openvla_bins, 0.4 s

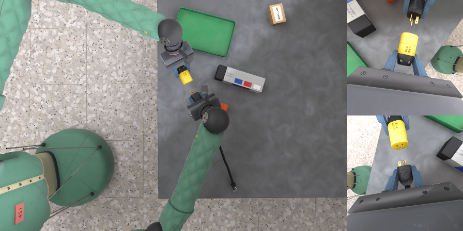R 89 -70 1081, -24 -42 88, 89 -47 2, 34. L 35 -176 1088, 23 48 84, -89 46 -2, 39. Camera 2030, 0 -3 -100

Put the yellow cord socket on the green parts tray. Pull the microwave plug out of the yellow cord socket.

128 129 153 144 120 128 0 128 128 128 128 128 128 68
